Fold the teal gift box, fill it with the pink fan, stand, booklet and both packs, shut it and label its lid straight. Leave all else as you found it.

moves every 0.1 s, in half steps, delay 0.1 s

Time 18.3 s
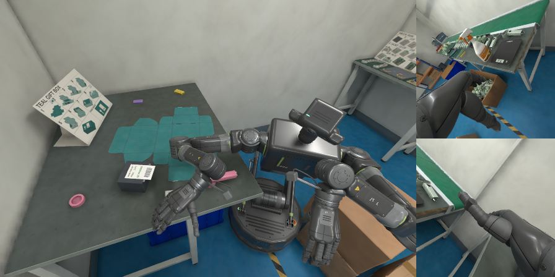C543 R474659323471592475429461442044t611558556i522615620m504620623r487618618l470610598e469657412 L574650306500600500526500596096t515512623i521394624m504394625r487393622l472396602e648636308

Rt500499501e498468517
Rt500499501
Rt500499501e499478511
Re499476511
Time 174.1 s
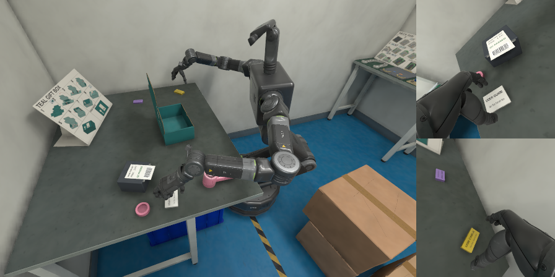C543 R449663588499600501413499550096t515488623i521604625m504606625r488607622l472605602e534640616 L462679360500600500599500514070t515495624i524411625m506409625r490460566l479461560e565631357

L497536501t500499500m500504500
L502530501
L502528501
L502518501
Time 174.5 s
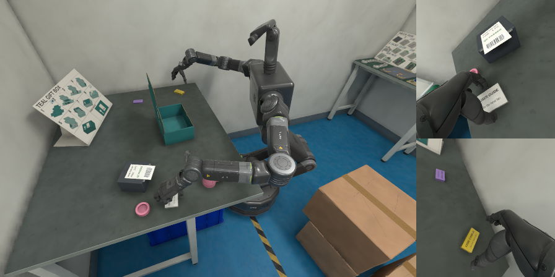C543 R449663588499600501413499550096t515488623i521604625m504606625r488607622l472605602e535640616 L462686360500600500599500514067t515494624i524412626m506412625r490460566l479461560e564633357

hold
hold
L502502501500500500500m501499501
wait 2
Lt500497500i500502500m500502500
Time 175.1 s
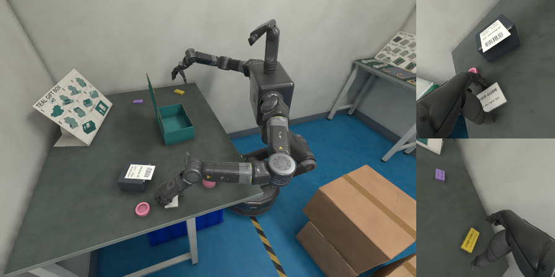C543 R449663588499600501413499550096t515488623i521604625m504606625r488607622l472605602e534640616 L462687360499600500599501514067t515494624i524413626m506413625r490460566l479461560e564633357

L504500502t500494500i500504500m500505500
Li500504500
Lt500494500i500504500m500505500
L502500501t500495500i500505500m500505500
Lt500495500i500505500m500505500
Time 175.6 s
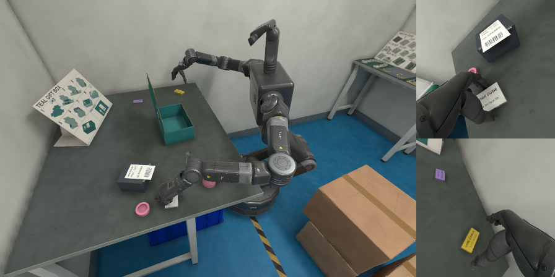C543 R449663588499600501413499550096t515488623i521604625m504606625r488607622l472605602e534640616 L462687360500600500599500514057t515490624i524417626m506418625r490460566l479461560e564633357

Lt500495500i500505500m500505500
Lt500495500i500505500m500505500
Lt500501500i500505500m500499500
Lt500498500i500501500m500501500
Lt500493500i499502500m500502500r500500499l500500499
Lt500488499i499504499m500505499r500500497l500500497
Lt501487499i499505499m500506499
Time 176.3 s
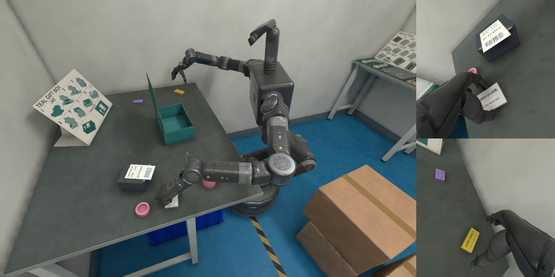C543 R449663588499600501413499550096t515488623i521604625m504606625r488607622l472605602e534640616 L462687360499600500599500514052t515488624i524421626m506421625r490460566l479461559e564633357

Lt501487499i499506499r500500497l501500497
Lm500506499r500500497l501499498
Ll501499498
Lr500500497l500500498
hold
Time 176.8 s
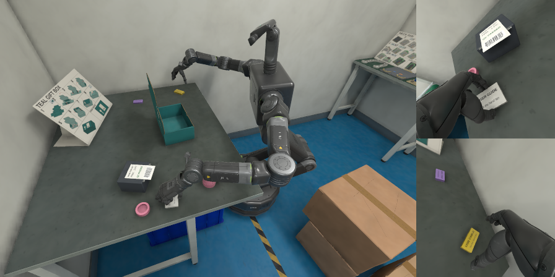C543 R449663588499600501413499550096t515488623i521604625m504606625r488607622l472605602e534640616 L462687360500600500599500514051t515487624i523421625m507421625r490460560l479460555e564633357

Lr500499497l500500498
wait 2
Li500506500r500499498l500499498
hold
Le498490499
Lr500499499l500499499
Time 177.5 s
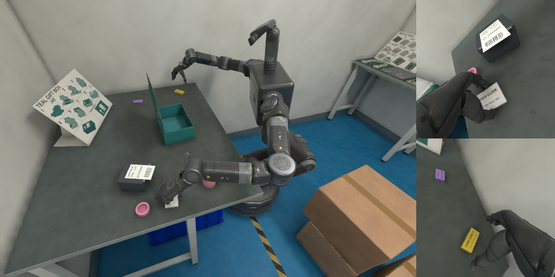C543 R449663588499600501413499550096t515488623i521604625m504606625r488607622l472605602e534640616 L462687360500600500599500514051t515487625i524422626m507421625r490459557l478459552e564632357

Le498486499
Le498486499
Le496480498
hold
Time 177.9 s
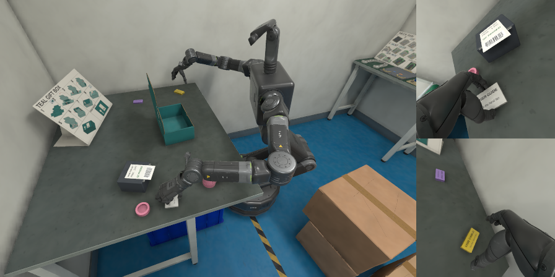C543 R449663588499600501413499550096t515488623i521604625m504606625r488607622l472605602e535640616 L462687360500600500599500514051t515487625i524422626m507421625r490458556l478458551e563629357

hold
Le498490499
hold
Le496484498
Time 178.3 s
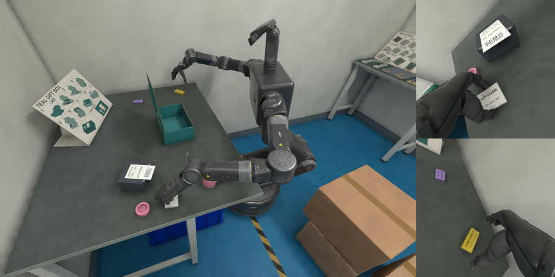C543 R449663588499600501413499550096t515488623i521604625m504606625r488607622l472605602e535640616 L462687360500600500599500514051t515487625i524422626m507421625r490458556l478458551e563627357

hold
Le496486498
hold
Le496488498
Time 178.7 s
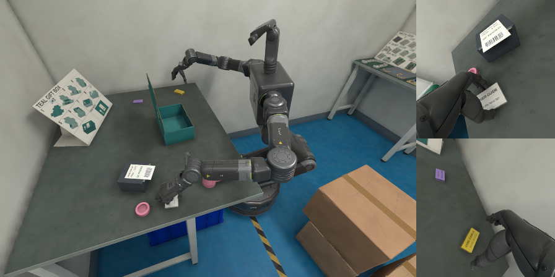C543 R449663588499600501413499550096t515488623i521604625m504606625r488607622l472605602e534640616 L462687360500600500599500514051t515487625i524422626m507421625r490458556l478458551e563625357

hold
hold
hold
L502496501
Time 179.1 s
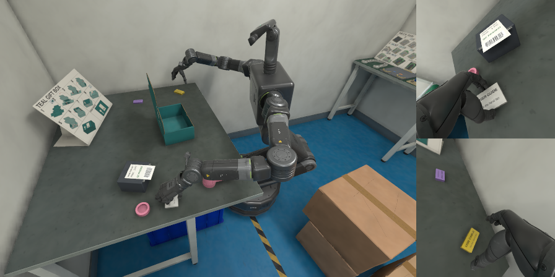C543 R449663588499600501413499550096t515488623i521604625m504606625r488607622l472605602e534640616 L462687360500600500599500514051t515487625i524422626m507421625r490458556l478458551e563624357

L504480502498500499500
L504454502
L508416506
L515390519500504500500
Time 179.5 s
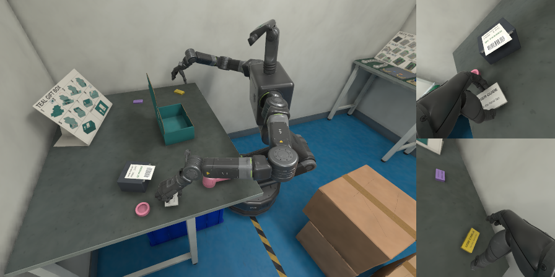C543 R449663588499600501413499550096t515488623i521604625m504606625r488607622l472605602e535640616 L462679361500600500599500514050t515487625i524422626m507421625r490458556l478458551e564623357

L521400557500518500500
L524422598500534500500
L524452629501544498500
L525470643501548498500
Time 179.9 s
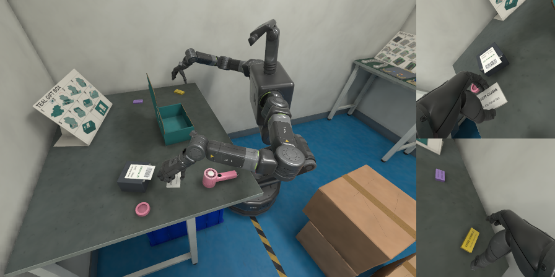C543 R449663588499600501413499550096t515488623i521604625m504606625r488607622l472605602e535640616 L466663377500600500600500494050t515487625i524422626m507421625r490458556l478458551e566622357

L526480650501552498500
L526480650500552500500e464484505
L525480652500552500500
L525480647502550501500
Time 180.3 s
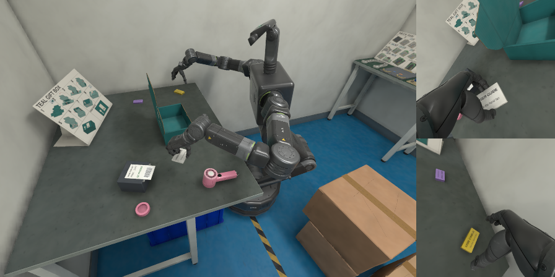C543 R449663588499600501413499550096t515488623i521604625m504606625r488607622l472605602e535640616 L471659407500600499591500460050t515487625i524422626m507421625r490458556l478458551e559619358

L525484647501550498500
L519484645501550498500e423480527
L507490639501550498500e409474541
L491496633503548499500e402478553
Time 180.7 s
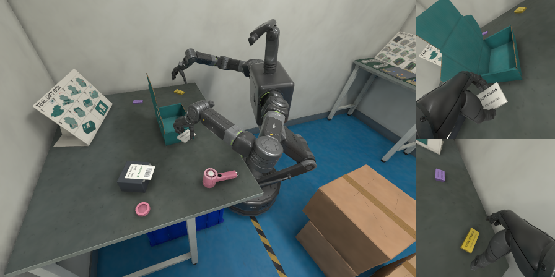C543 R449663588499600501413499550096t515488623i521604625m504606625r488607622l472605602e534641616 L474656437500600499572499430050t515487625i524422626m507421625r490458556l478458551e544615364

L477504626502546501500e400486561
L467510619502544501500e399494571
L459514613502542501500
L460516605502540501500
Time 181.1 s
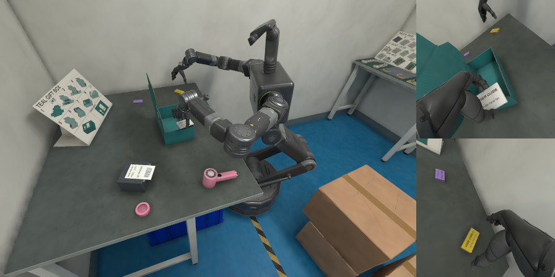C543 R449663588499600501413499550096t515488623i521604625m504606625r488607622l472605602e535640616 L467658462500600499546499411050t515487625i524422626m507421625r490458556l478458551e523613378

L475532570502526501500
L491550527
L501570498e498526499
L503582493
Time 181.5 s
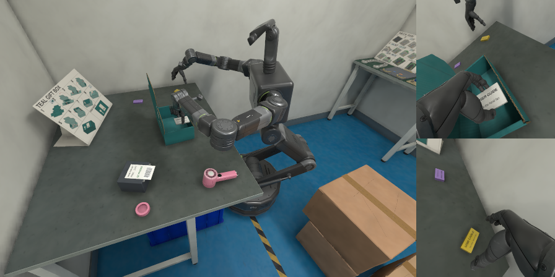C543 R449663589499600501413499550096t515488623i521604625m504606625r488607622l472605602e535640616 L464668471500600499536499407050t515487625i524422626m507421625r490458556l478458551e516618385

L503586495
L501580498500500500500
L501560498
L503538499
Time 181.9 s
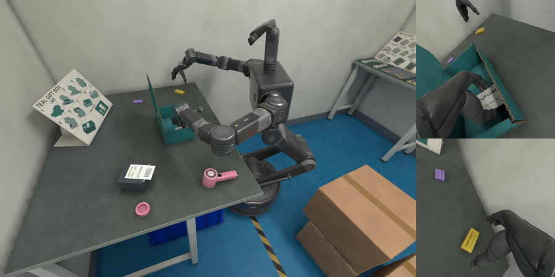C543 R449663589499600501413499550096t515488623i521604625m504606625r488607622l472605602e535640616 L464684471501600499536499407050t515487625i524422626m507421625r490458556l478458551e515625385

L503518499
L503504499
hold
hold
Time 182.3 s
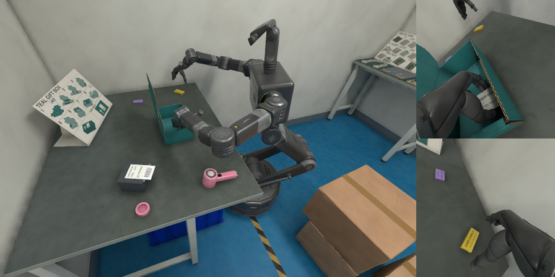C543 R449663589499600501413499550096t515488623i521604625m504606625r488607622l472605602e535640616 L464686471500600500536500407050t515487625i524422626m507422625r490458556l478458551e515627385

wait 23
L501498498500500500500
hold
hold
L503498499
hold
hold
hold
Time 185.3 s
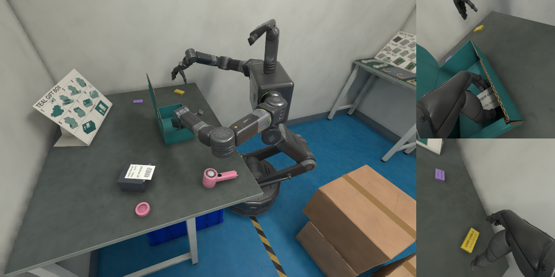C543 R449663589499600501413499550096t515488623i521604625m504606625r488607622l472605602e535640616 L464686471500600500536500407051t515487625i524422626m507421625r490458556l478458551e515627385

hold
R496532500498502499500t500509502i500497501m500496500r500497500l500497502 Lt500491499i500504499m499504499
R488566503499502497500i500495501m500494501r500495500l500496502 Lt500497500i500501500m500501500
R485580504m500494500 Lt500501500i500499500m500499500
R488570503i500498500m500495500r500496500 L500494500t500501500i500499500m500499500
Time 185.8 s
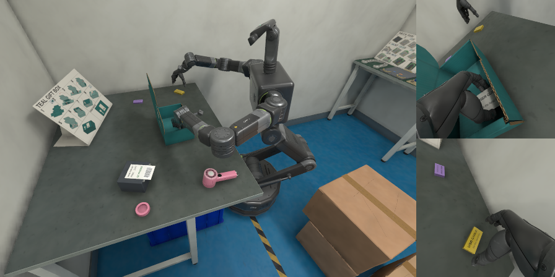C543 R447674589501600500414501551088t515496625i521597627m504601626r488602622l472601604e535644615 L464686471500600500536500407052t515488625i524421626m506421625r490458556l478458551e515627385

R495552502i500502499m500496500r500496500 L503470499t500502500i500498500m500498500
R500540500i500504498l500498502 L503438499t500502500i500497500m500497500
R503534499t500502500i500508498m500499500 L503400499t500506500i500493500m500494500r500501502l500501501
R503532499t500509501i500504499m500498500 L503380493500496500500t500510500i500488500m500489500r500501504l501502503e507444495
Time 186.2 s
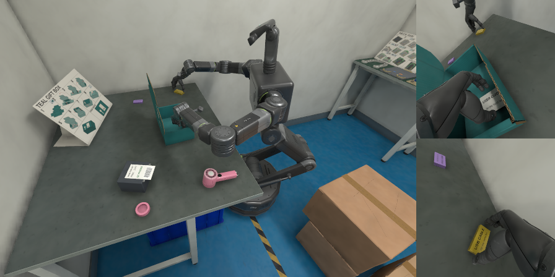C543 R446683589501600500414500551085t515497625i520596627m504597626r488598622l472599605e536648614 L464675471500600500536500407059t515491625i524417626m506417625r490458556l478458551e516622385

R500518500t500499500i501503499m499500500l500502499 L517390459498482499500t500514500i500485500m500485500l501502506
R501506498i500500499l500499500 L532418420498466499500m500488500r500501507l500501504
Rt500498500i500501500 L543450383500450500500r500501505
Rt500508501i500499501m500498500 L544470366500442500500r500501505l500500502
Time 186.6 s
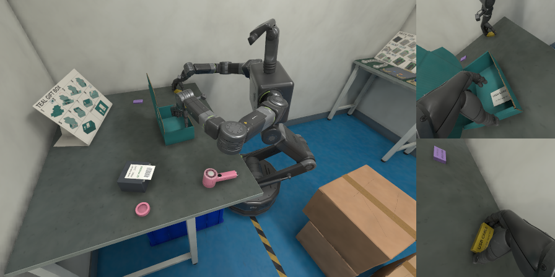C543 R446686589500600500414500551086t515497625i521600626m503597626r488598622l472598605e537649614 L469658457500600500554500416087t515505625i524402626m507402625r490460564l478460556e527614374

Rt500499500i500499500m501500500 L529486356500438500500
Rt500499500i500499500m501499500 L504494358500440500500
Rt500504500i500497500m500498500 L475502359498446499500l500500502
Rt500513501i500494501m500497500 L453508362498450499500e548506479
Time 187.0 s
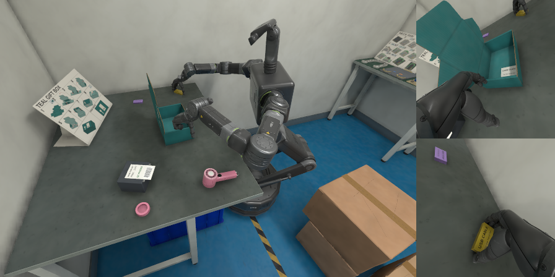C543 R446686589500600500414500551082t515500626i521598626m504596626r488598622l472598605e536649614 L471656429500600500584500445088t515505625i524402626m506402625r490460566l478460558e547617362

Rt500512501i500495501m500497500 L443512364498450499500
Rt500493499i500504499m500502500 L442510368500450500500l501501501
Rt500488498i500503499m500503500l500498501 L440510367500452500500
Rt500486497i500503498m500504499 L442510368497452501500
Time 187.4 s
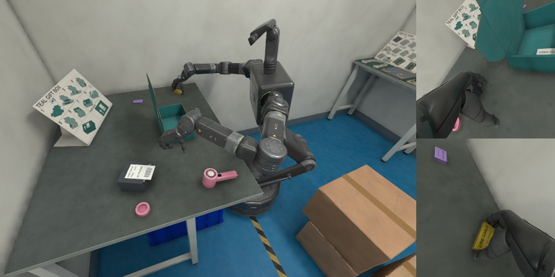C543 R445686589500600500414500551081t515501625i521597626m504596626r488598622l472598605e536649614 L459659401501600501597499477088t515505625i524402626m506402625r490460566l479461560e552618360

Rt500494499i500500499m500502500 L442510368497452501500
Rt500499500 L441508369497452501500e476494508
L440510367499452502500e464492514
Rt500502500m500499500 L440508367497452501500e457492519
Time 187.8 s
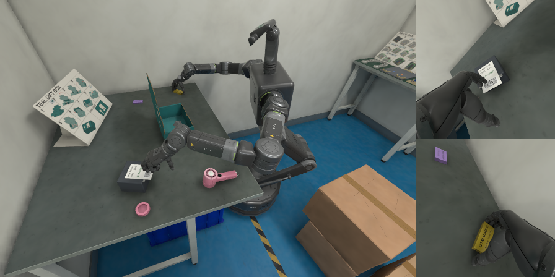C543 R446686589500600500414500551088t515495624i521597625m504598625r488598622l472596606e536649614 L447661374501600501599499511088t515505625i524402626m506402625r490460566l479461560e548618362

L440508367497450501500
L444510377496454503500
L464506423496470503500
L486500473
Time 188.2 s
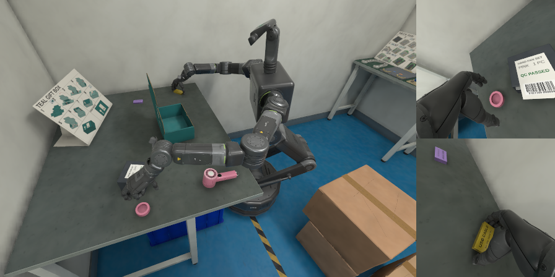C543 R445686589501600500414500551086t515496624i521597625m504597625r488598622l472596606e536649614 L437664350501600500592499540088t515505625i524402626m506402625r490460566l479461560e537618367

hold
hold
hold
L499498502500500500500
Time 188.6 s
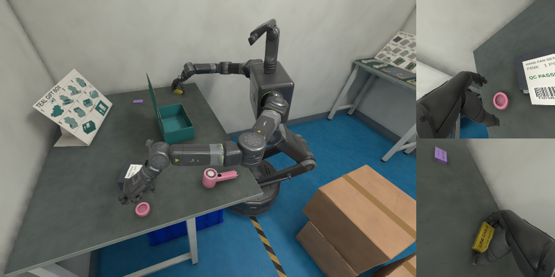C543 R446686589500600500414500551086t515496624i521597625m504597625r488598622l472596606e537649614 L436663349500600499591500541088t515505625i524402626m506402625r490460566l479461560e537617367

Rt500504500i500496500m500497500r500498500l500490503
Rt500506500i500494500m500495500r500496500l500486503
Rt500506500i500494500m500495500r500496500
Rt500506500i500493500m500495500r500496500l500493501
